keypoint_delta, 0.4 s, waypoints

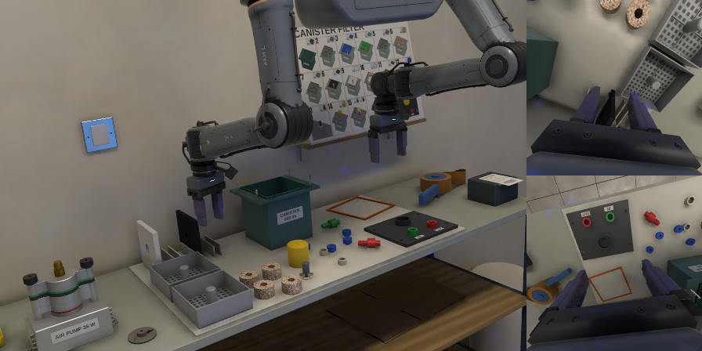R 330 413 1569, 0 100 0, -86 0 -52, 94. L -189 498 1396, 0 100 0, -66 0 -75, 50. Base. Camera 651, -3 27 96, 100 9 0

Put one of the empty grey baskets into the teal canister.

R500500500 L429575414500500501501500500 B500500500
